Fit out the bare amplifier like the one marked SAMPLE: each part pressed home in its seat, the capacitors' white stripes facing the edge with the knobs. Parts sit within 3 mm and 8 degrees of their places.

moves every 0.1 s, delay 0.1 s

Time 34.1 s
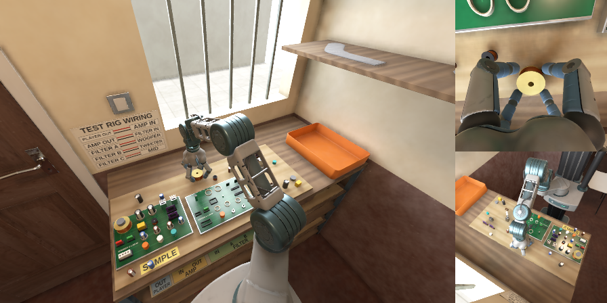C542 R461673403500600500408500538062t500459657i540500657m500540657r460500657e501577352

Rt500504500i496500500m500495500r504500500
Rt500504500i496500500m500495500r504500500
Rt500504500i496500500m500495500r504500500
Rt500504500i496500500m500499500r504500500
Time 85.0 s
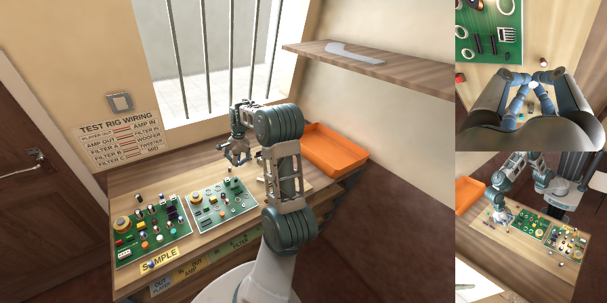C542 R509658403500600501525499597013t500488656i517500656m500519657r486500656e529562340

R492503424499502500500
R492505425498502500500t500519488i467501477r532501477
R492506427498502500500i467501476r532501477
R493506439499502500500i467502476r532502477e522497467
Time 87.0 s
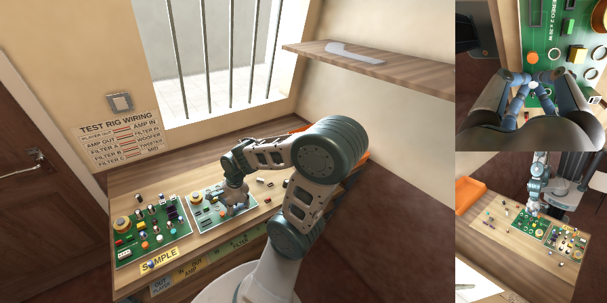C542 R504666351500600501530499595013t500488656i517500656m500519657r486500656e540554309

R500509499i467503476r532503477
R499509500i467503477r532503478
Rt500521487i468500478m500465477r532500477
hold
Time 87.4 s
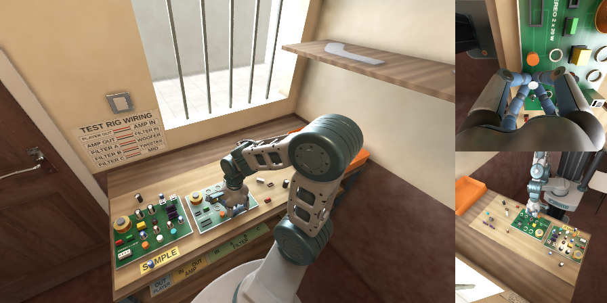C542 R504668351500600501530499595013t500488656i517500656m500519657r486500656e540555311

hold
R499504500t500511494i483500490m500481490r518500490
R500501500t500499500i501500500m500499500r500500501
R499501500t500498500i502500500m500502500r498500500
R499501500t500496500i504500500m500504500r496500500
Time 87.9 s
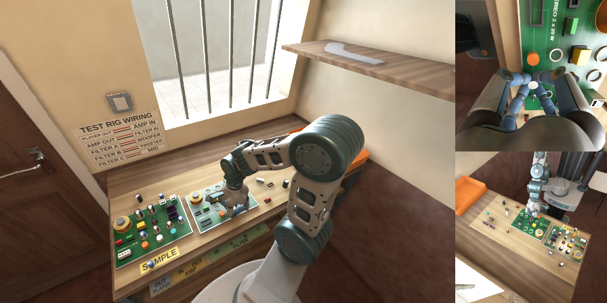C542 R504668351500600501530499595014t500487656i518500656m500520657r485500657e541555311

Rt500488500i510500500m500510499r488500499
R500498500t500473500i523500500m500523499r475500499
R500488500t500479501i517500501m500518500r478500500
R501478501m500509501r487500501
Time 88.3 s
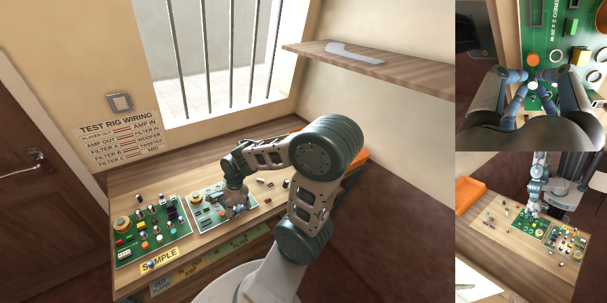C542 R504668350500600501530499595037t500474656i528500657m500530657r474500657e541555310

R507473508
R514473519
R526483534499501500500
R537494547499502499500e500504517
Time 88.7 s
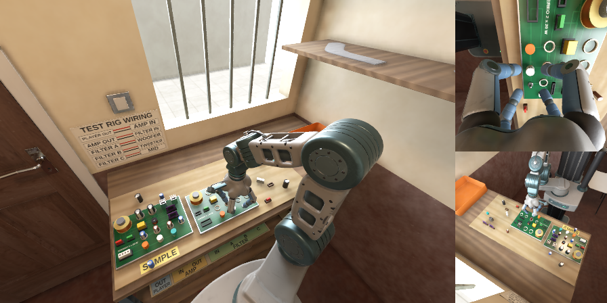C542 R508656356499600501530499595059t500461657i538500657m500539658r461500657e545554307

R543501555500502499500
R545504556500502500500
R544512556501502500500
R541520553501502499500
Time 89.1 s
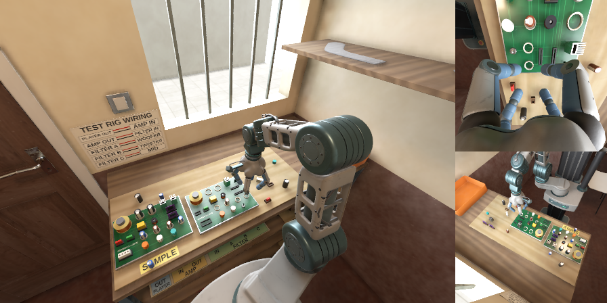C542 R524656376499600499533501595059t500461657i538500657m500539658r461500657e545556316

R532521540501502499500
R520517526
R509509513
hold
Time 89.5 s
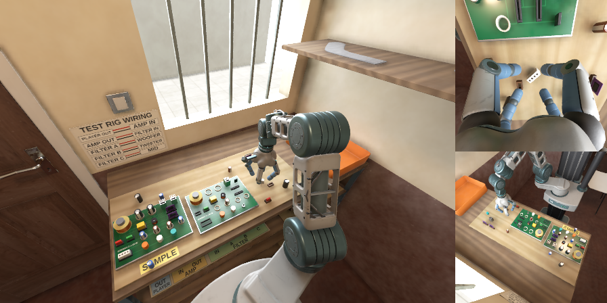C542 R538664393500600499535501594059t500461657i538500657m500539658r461500658e547563332

hold
hold
R499511499t500504501i496500500m500494500r505500500
R498521499500499500500
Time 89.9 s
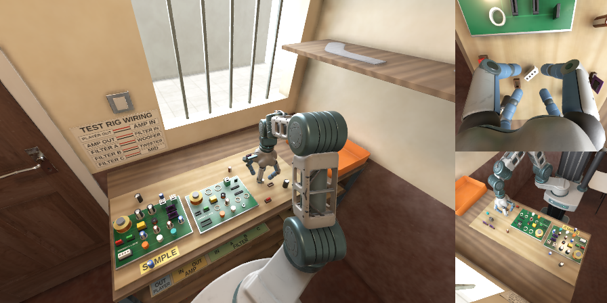C542 R538665394500600500535500594059t500461657i538500657m500539658r461500658e546563333

R498520499t500504500i496500500r505500500
R499512500t500505500i496500500m500494500r505500500
Rt500506500i496500500m500494500r505500500
Ri496500500r505500500
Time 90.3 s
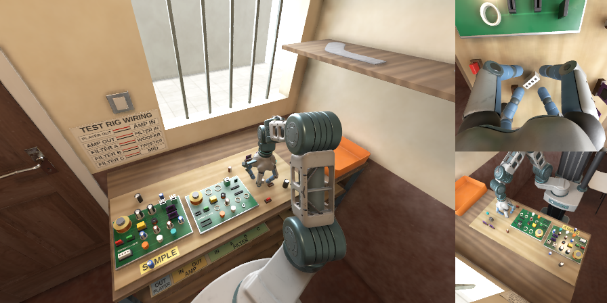C542 R538672394500600500534500594048t500466657i534500657m500533658r466500657e546564335

R500500500t500505500i496500500m500494500r505500500
Rt500506500i496500500m500494500r505500500
Ri496500500r505500500
Rt500505500i496500500m500494500r505500500
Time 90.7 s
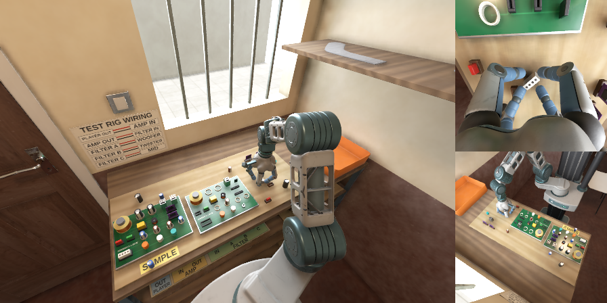C542 R538672394500600500534500594034t500473658i530500657m500526658r472500658e546564336

Rt500506500i496500500m500494500r505500500
Rt500506500i501500500m500494500r501500500
Rt500506500i501500500m500494500
Rt500506500m500494500r500500499
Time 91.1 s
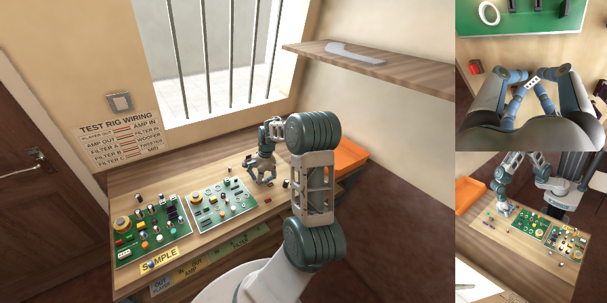C542 R538672394500600500534500594019t500481658i528500658m500519658r475500658e546564336

Rt500506500m500494500
Rt500506500m500494500
Rt500502499i498500499m500497498r502500499
Rt500510494i484500493m500484490r516500493
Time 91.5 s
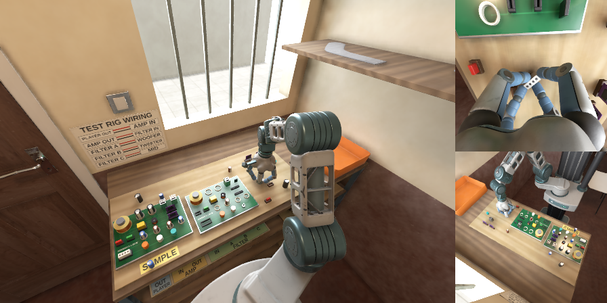C542 R538672394500600500534500594010t500486659i529500658m500515659r475500658e546564336

R500500500t500518488i471500485m500471480r529500485
R500497500t500524484i464500479m500464473r535500478
R500488500t500523485i466500480
R499477500r534500479e504495488
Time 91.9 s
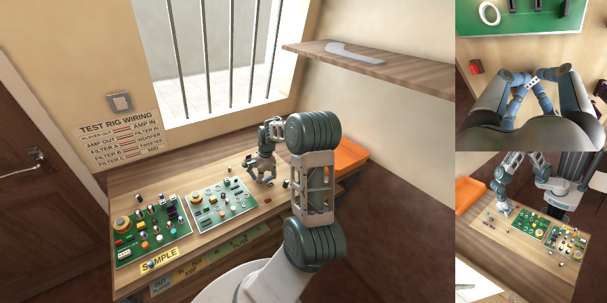C542 R538672393500600500534500594007t500487657i526500656m500514657r477500657e546564335

R498460498500499500500
R494448494500498500500
R480456483500493500500
R466472470499487500500
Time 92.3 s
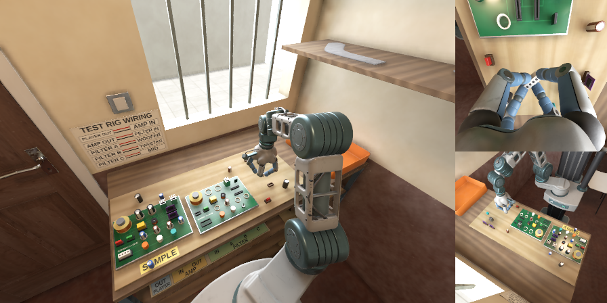C542 R537656393500600501533499594007t500487657i526500656m500514657r477500657e547561328

R454487458499481500500
R447495452499479500500
R444500449499478500500
R443502448499478500500
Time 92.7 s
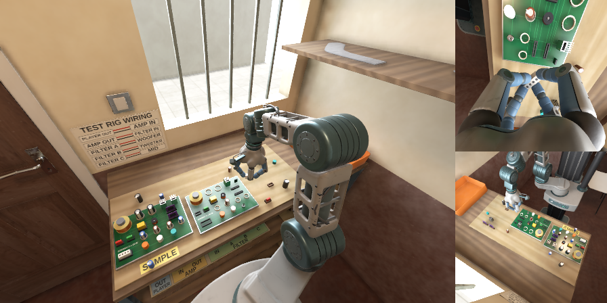C542 R519649377500600501509499600007t500487657i526500656m500514657r478500657e544556315

R443508448499477500500
R443515449499477500500
R444526450499478501500
R447533453499480501500
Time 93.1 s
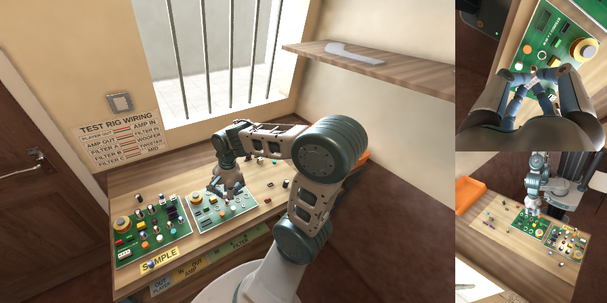C542 R495652355501600501477500597007t500487657i526500656m500514657r478500657e541554310

R460529463499484501500
R474520476499489501500
R488510488e490504502
R496503496
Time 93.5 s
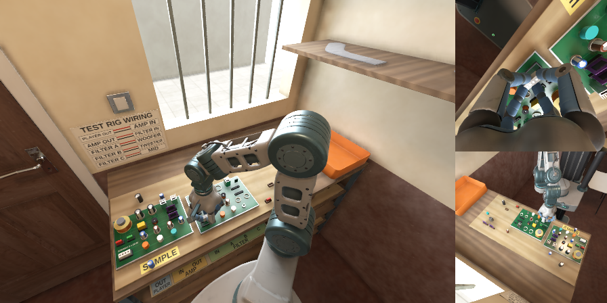C542 R478663340500600500455500589007t500487657i526500656m500514657r478500657e530555314

R500500499500500500500
hold
hold
R501503501501500500500
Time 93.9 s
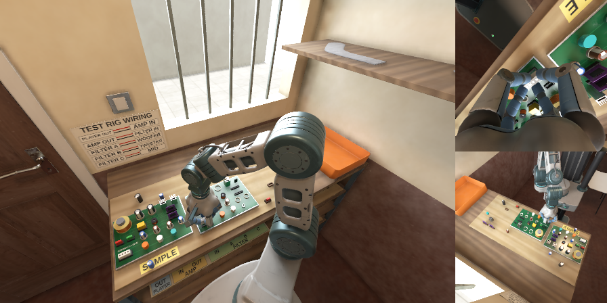C542 R477664339501600500454500589007t500487657i526500656m500514657r478500657e529556314

R502507502503501500500
R501508501
R501507500
R500507500
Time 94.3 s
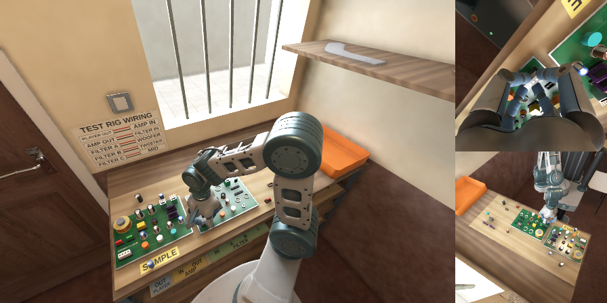C542 R477666339501600503454498589007t500487657i526500656m500514657r478500657e528556314

R500508500
R499510501
R499508501
hold
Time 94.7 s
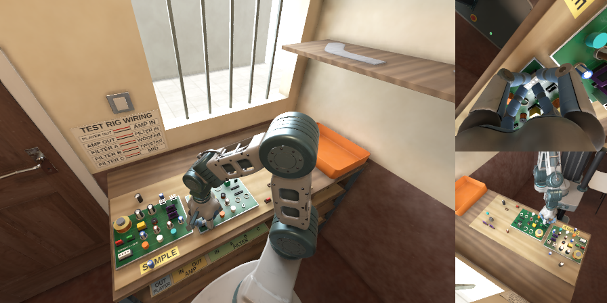C542 R477669339500600503454498589007t500487657i526500656m500513657r477500657e526556315

hold
R499504500t500517490i473500486m500473482r527500485
R499501500t500506497i491500496m500490495r510500496
R499500500t500499500i501500500m500501500r499500500
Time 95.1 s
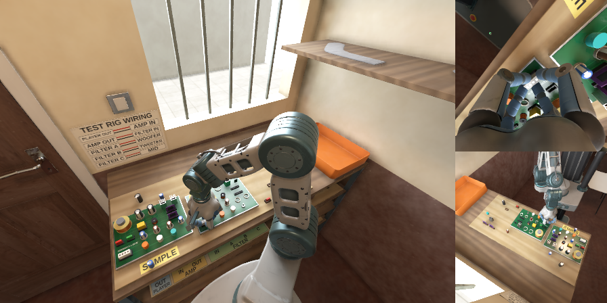C542 R477669339500600503454498589007t500487657i526500656m500514657r477500657e526556315

Rt500497500i503500500m500503500r497500500
R499501500t500495500i505500500m500505500r495500500
Rt500483500i513500500m500517499r487500500
Rt500482500i512500501m500516500r487500500
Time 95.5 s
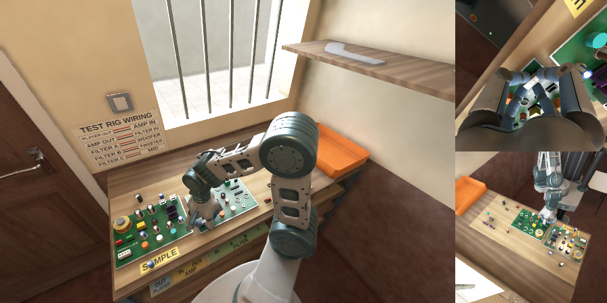C542 R477669339501600503454498589016t500483657i530500656m500518657r473500657e526556315

Rt500488500i505500501m500511500r494500500
Rt500497500i497500500r502500500
R500494500t500502500i496500500m500499500
R500484500i495500500m500499500r504500500
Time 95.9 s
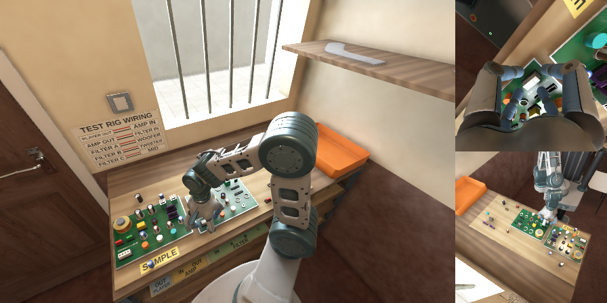C542 R477669339501600503454498589044t500468657i537500657m500531657r465500657e526556315

R500473500i496500500r504500500
R500464500i496500500
R496468496500502500500t500502500i497500499m500496499r503500499
R487482490500506500500t500509497i486500495m500485494r513500495
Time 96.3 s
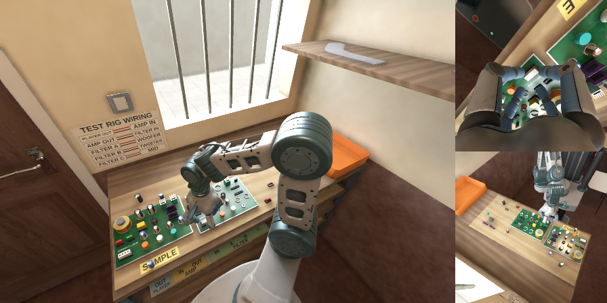C542 R477658339500600503454498589041t500470657i532500657m500530657r469500657e533555312

R474495478499513500500t500502499i495500498m500495498r505500498
R459500466499521500500t500498501i501500501m500504501r498500501
R449502457499526500500i506500503r493500503
R444504454499528501500
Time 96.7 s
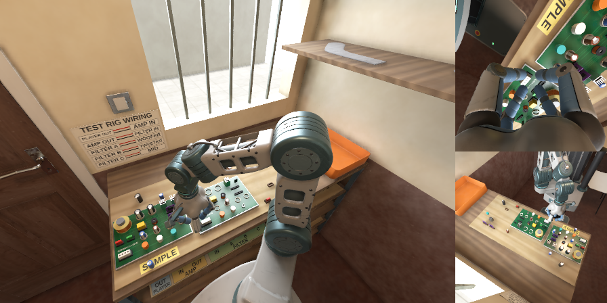C542 R464654328501600502476498597034t500472657i527500656m500525656r474500656e523555313

R444510453499528501500
R446518454499528501500e445514493
R453521461499523501500
R467517472499517501500
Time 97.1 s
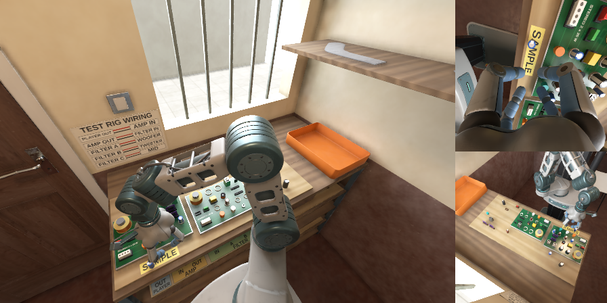C542 R443658311501600501512499599040t500471657i530500657m500530657r470500657e506558312

R481510485499510502500
R493505495
hold
hold
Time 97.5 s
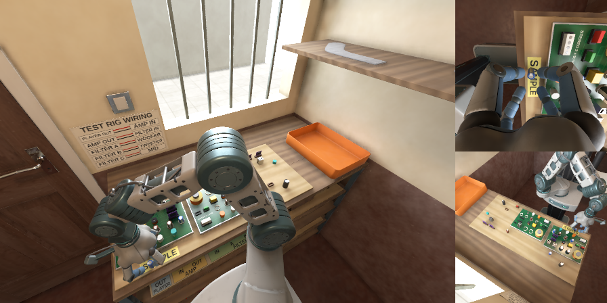C542 R434663303500600500528500596040t500471657i530500657m500530657r470500657e496562310

R500499500500500500500
hold
hold
R500506501t500505500i495500500m500496500r504500500
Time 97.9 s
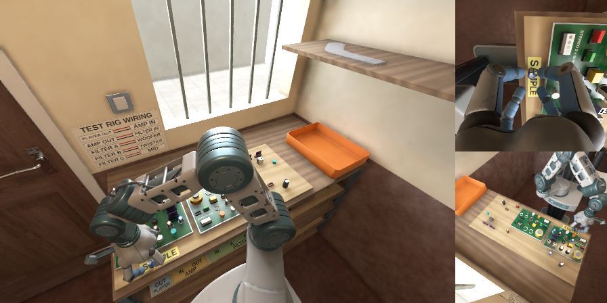C542 R434662303500600500528500596040t500471657i530500657m500530657r470500657e496561310

R499512501
R499516501t500505500r504500500
R500516500t500505500i495500500m500496500r504500500
R501513500t500505500i495500500m500496500r504500500
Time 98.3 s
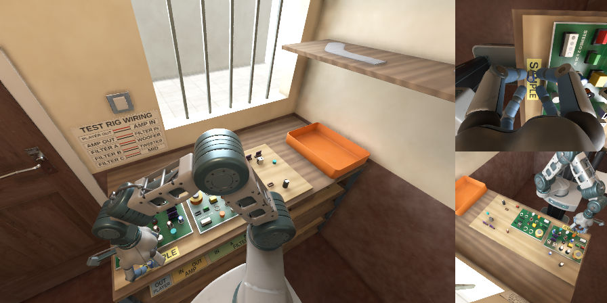C542 R434667303500600500528500596032t500475657i526500657m500526657r474500657e494563310

R501510500t500505500r504500500
Rt500505500i495500500m500496500r504500500
Rt500505500i495500500m500496500r504500500
R500500500t500505500i495500500m500496500r504500500
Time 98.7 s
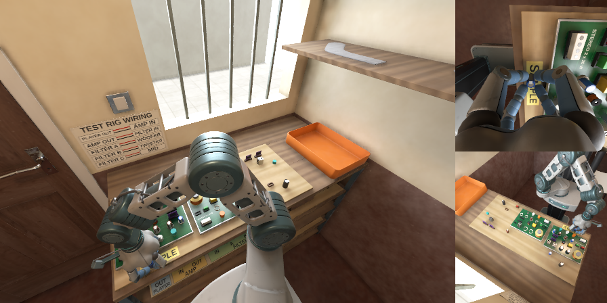C542 R434671303500600500528500596021t500482658i520500657m500522657r478500657e492564309

Rt500505500i495500500m500496500r505500500
Rt500505500i495500500m500496500r505500500
Rt500500499i499500500m500501500r505500500
Rt500506497i492500496m500493497r507500497
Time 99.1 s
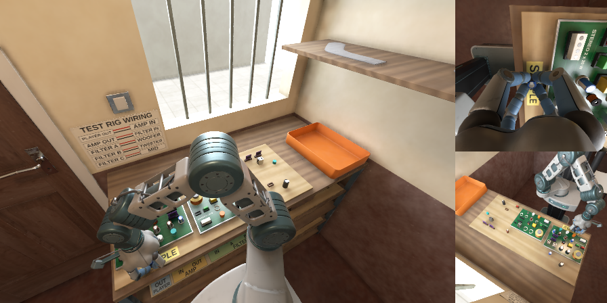C542 R434671303500600500528500596015t500486659i516500658m500519658r482500658e492564310

R500498501t500515491i479500487m500479488r520500488
R500488500t500522487i469500479m500468480r530500480
R501478501500499500500t500517490i475500484m500474484r524500484
R508472508500494500500m500475485
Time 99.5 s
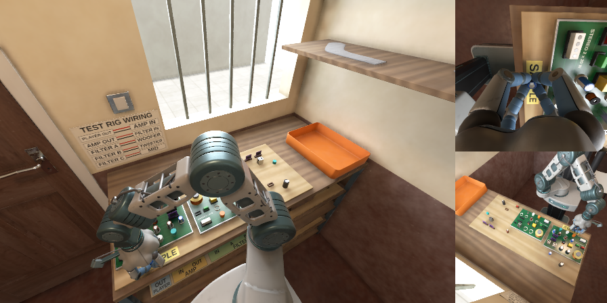C542 R434668303500600500528500596011t500487657i514500657m500518657r484500657e495562310

R517472517500486500500
R532482532500473500500t500517490i474500483m500473483r526500483
R545493544500462499500t500520488i471500480m500469480r529500480
R553499552500456499500t500522486i468500477m500466477r532500477
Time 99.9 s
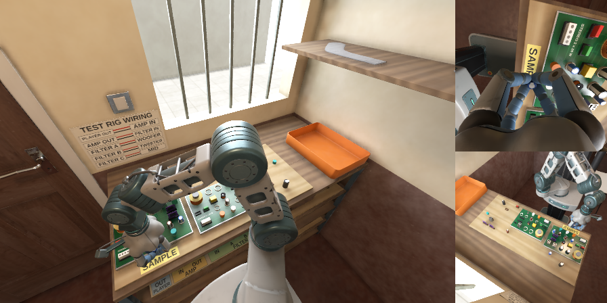C542 R444659313499600500499500600011t500487657i514500657m500518657r484500657e509558313

R554500553500454499500i467500476m500466476r533500476
R554500554500454499500
R554500554500454499500
R553500553501455500500
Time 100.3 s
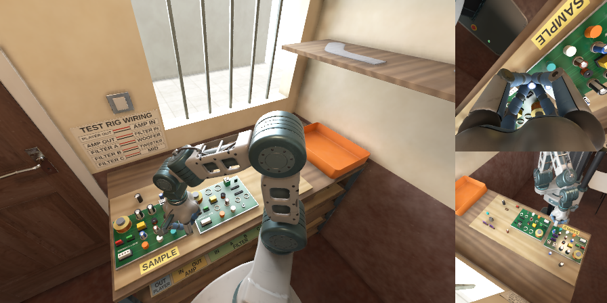C542 R464658333500600500445500583011t500488656i514500657m500518657r484500657e523556315

R550500549501457500500
R538500537501467499500
R525500525501478499500
R511500513501489499500
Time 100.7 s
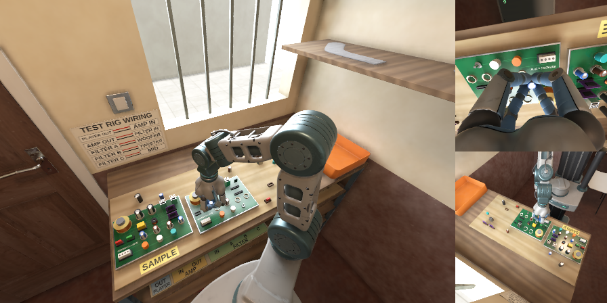C542 R484658352499600500408499539011t500488656i514500657m500518657r484500657e533555315

hold
hold
hold
R500500500
